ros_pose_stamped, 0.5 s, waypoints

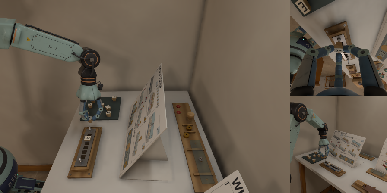R 413 51 102, -13 -25 -96, 54 -83 14, 18, tips 0 -21 147, 16 11 146, -10 6 143. Base. Camera 547 -558 618, 14 81 -58, 99 -17 1
pose: {position: {x: 0.4134, y: 0.0507, z: 0.1022}, orientation: {x: 0.952, y: 0.272, z: -0.099, w: 0.104}}
gripper: {position: 0.0183}
thumb: {thumb_x: 0.0000, thumb_y: -0.0206, thumb_z: 0.1467}
index: {index_x: 0.0161, index_y: 0.0108, index_z: 0.1463}
middle: {middle_x: -0.0098, middle_y: 0.0060, middle_z: 0.1433}
base: {forward: 0.0000, left: 0.0000, turn_left: 0.000}

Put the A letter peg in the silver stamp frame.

pose: {position: {x: 0.3999, y: -0.0301, z: 0.0815}, orientation: {x: 0.887, y: 0.428, z: -0.098, w: 0.144}}
gripper: {position: 0.0035}
thumb: {thumb_x: 0.0000, thumb_y: -0.0145, thumb_z: 0.1440}
index: {index_x: 0.0113, index_y: 0.0033, index_z: 0.1431}
middle: {middle_x: -0.0095, middle_y: 0.0057, middle_z: 0.1429}
